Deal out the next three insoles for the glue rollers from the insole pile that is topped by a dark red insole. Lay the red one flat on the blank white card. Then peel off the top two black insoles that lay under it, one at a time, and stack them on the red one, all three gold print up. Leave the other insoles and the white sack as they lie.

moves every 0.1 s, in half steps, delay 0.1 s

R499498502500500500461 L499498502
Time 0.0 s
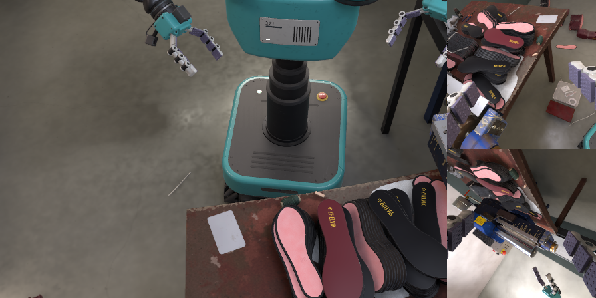C555 R474748488560553440546539580116e467635561 L595736478444550434428510568116e587630562

R505498497499498504500
R512498489496494507500
R529500471493486517500
R548504449487476530500
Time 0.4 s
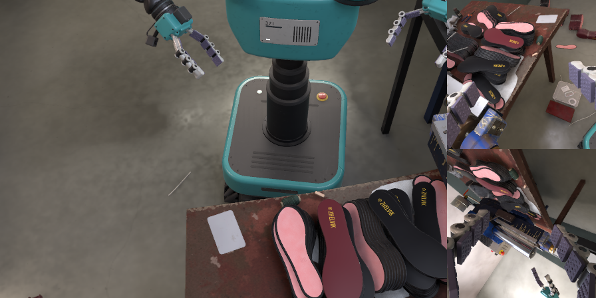C555 R475748487560554441542542580077e468635561 L594736478444550434428510568116e587630562

R567508428483464543500
R585512408478454554500
R594516396475448559500
R601518387472446563500
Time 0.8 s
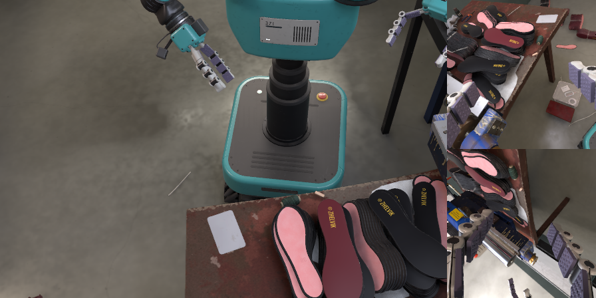C555 R487751473557564448510557582077e476635558 L595736478444550434428510568116e587630562

R601522386471446565500
R603524386471446566500
R603528386471446566500
R604532384471444566500
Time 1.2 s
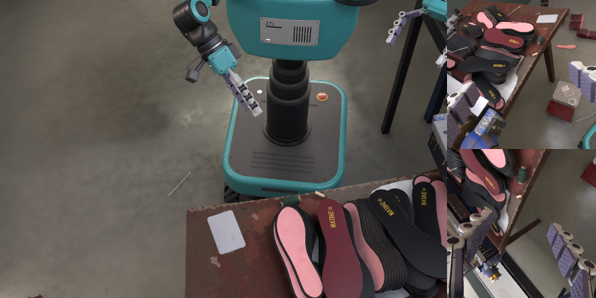C555 R504755454546576454463564568077e484637550 L595736478444550434428510568116e587630562

R602534384471444565500
R602538384471444565500 L499496502
R602540384471444565500
R602544384471446566500
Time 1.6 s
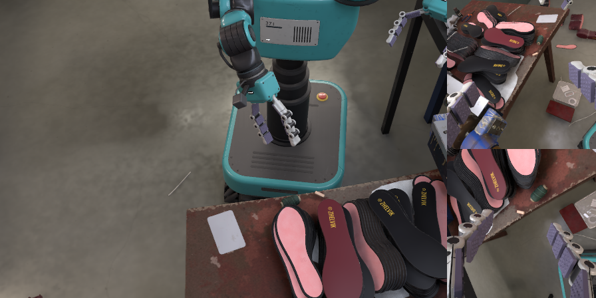C555 R520762435531583454424551541077e493643538 L595736478444550434428510568116e587630563

R602546384471446566500
R602550384471446566500
R596548390474448561500
R584544401476454554500
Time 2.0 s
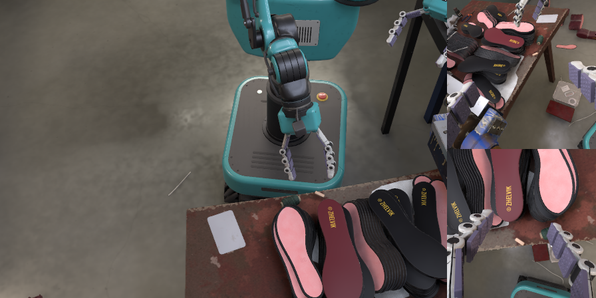C555 R537770415515584448403522508077e506655525 L595736478444550434428510568116e587630563

R566536423482464543500
R545526446485474531500
R525514470491484518500
R510506486
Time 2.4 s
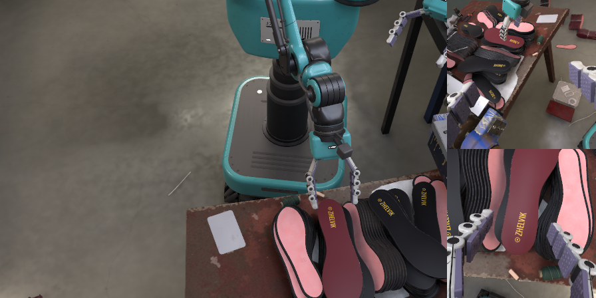C555 R546776405507582443401502490077e513665519 L595736478444550434428510568116e586630563

R503500497497496503500
hold
hold
hold
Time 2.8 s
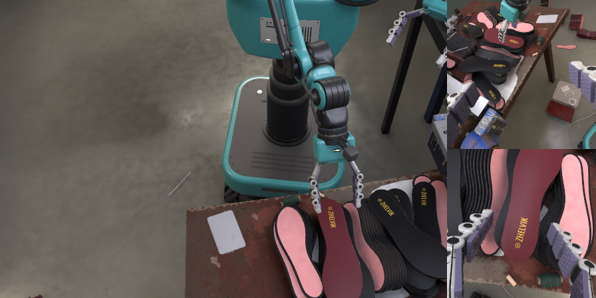C555 R547776404507581442401500488077e514665519 L595736478444550434428510568116e587630563

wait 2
R497494503
R495492503
hold
R497494503
hold
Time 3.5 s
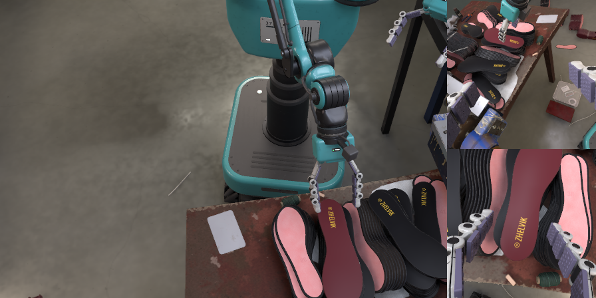C555 R546776404507581442401500488077e513665519 L595736478444550434428510568116e587630563

hold
R500500492
R500504477499502502500
R501514452499502504500
R500522434498502506500
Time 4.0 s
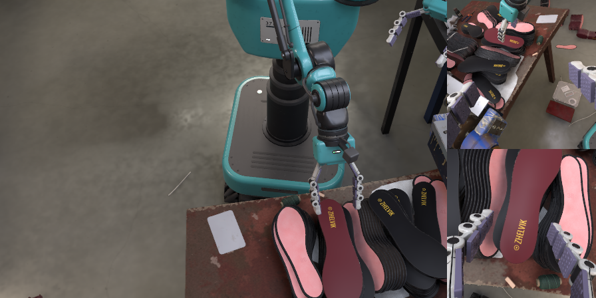C555 R547777401506581442401499488077e514668517 L595736478444550434428510568116e587630563

R501528423498502506500
R502532428
R501534444
R500534463498502501500
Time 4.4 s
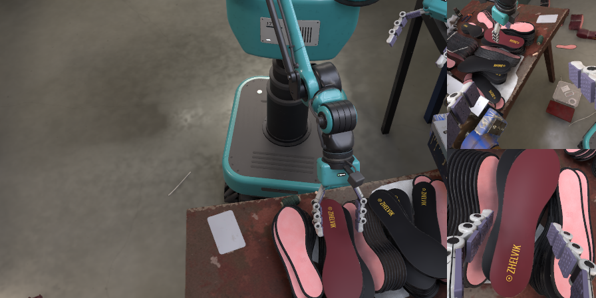C555 R547782389503581442401496489077e515679511 L595736478444550434428510568116e587630563

R499528481
R500520494
R500512500
hold
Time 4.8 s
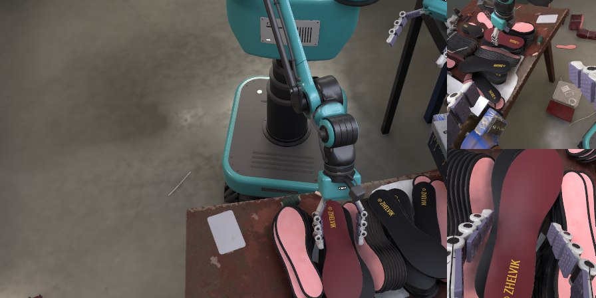C555 R547787386502581441401496490077e516684508 L595736478444550434428510568116e586630563

hold
hold
R498496501500500500469
hold
hold
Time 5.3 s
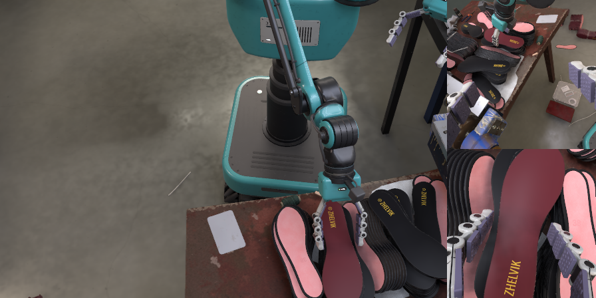C555 R547787386502581441401496490076e516685508 L595736478444550434428510568116e587630563

hold
hold
hold
R499494502
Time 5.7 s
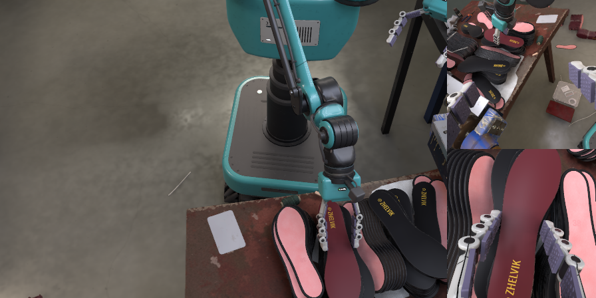C555 R547787386502581441401496490053e516684508 L595736478444550434428510568116e587630563

R499490502
R499482502501498498500
R499470502
R497462503502500494500
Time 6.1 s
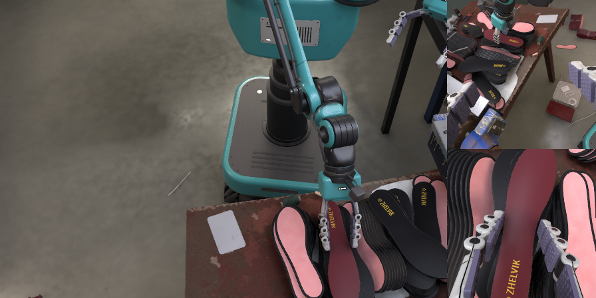C555 R547786386503581442401496490049e516683509 L595736478444550434428510568116e587630563

R497458503502500494500
R498466501500500492500
R499478502499500496500
R499488502
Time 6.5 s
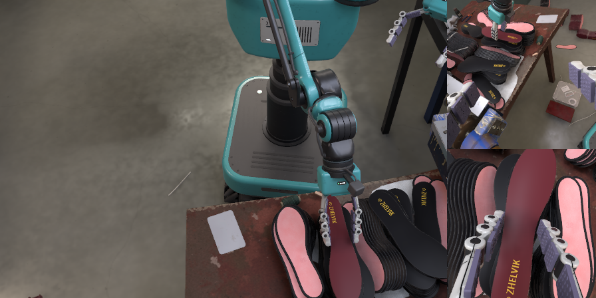C555 R547780386506581442401500490048e514680510 L595736478444550434428510568116e587630563

hold
hold
hold
R488496505
R474496509
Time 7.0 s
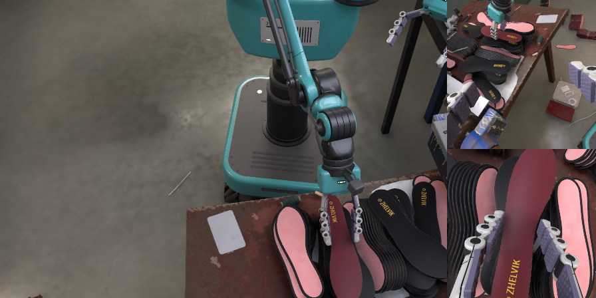C555 R547780386506581442401500490048e514679510 L595736478444550434428510568116e587630563

R449494517500502500500
R428494525500504500500
R403492533500508500500
R383492539500512500500
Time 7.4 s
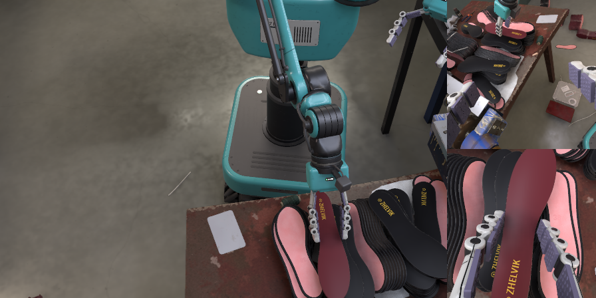C555 R537780389505581442400500492048e510675511 L595736478444550434428510568116e587630563

R371492542500514500500
R365494544500518500500
R365496544502518501500
R366500545502520501500
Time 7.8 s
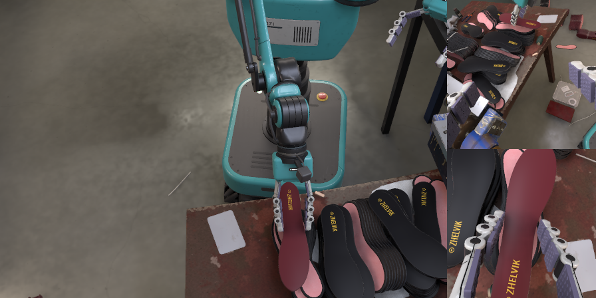C555 R516779396500581441400500500048e502667514 L595736478444550434428510568116e587630563

R366508545502518501500
R369518544500518500500
R376534541500514500500
R390548537500512500500
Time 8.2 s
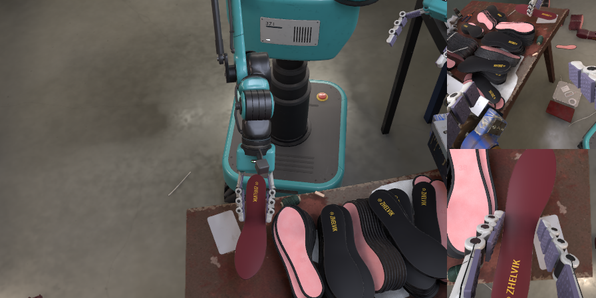C555 R495782403495581442401501510048e494665515 L595736478444550434428510568116e587630563

R417564528
R447574518
R474572509
R490562505
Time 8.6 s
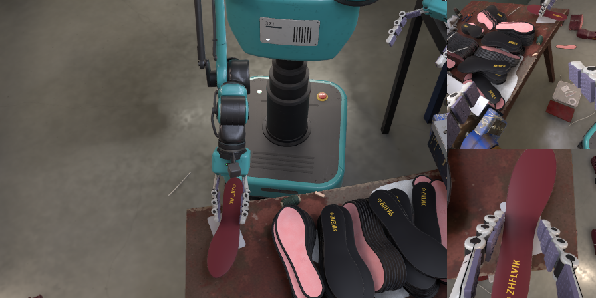C555 R484794406493581442401501513048e489671511 L595736478444550434428510568116e587630563

R497544503
R499528504
R499516502
R499506502500500500528
